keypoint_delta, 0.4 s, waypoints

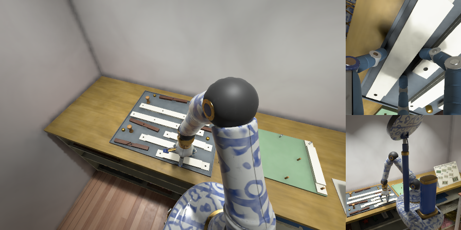R 54 744 316, -1 100 0, 28 0 96, 63, tips 0 -40 147, 34 20 146, -34 20 146. Base. Camera 773, 0 78 63, 100 0 0

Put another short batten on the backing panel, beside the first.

R500502500507499522494499478t500509500i492495500m509495500 B500500500
